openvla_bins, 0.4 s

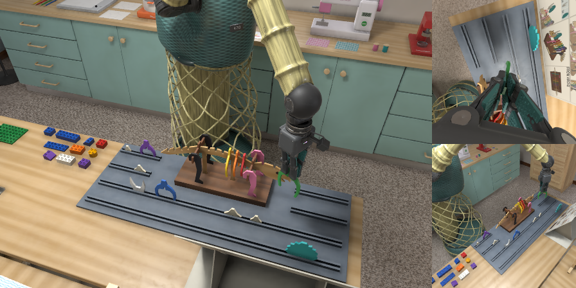R 210 71 1003, 2 76 66, -77 43 -48, 6. Base. Camera 935, -1 -75 -66

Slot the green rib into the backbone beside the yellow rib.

76 79 141 129 171 167 0 128 128 128
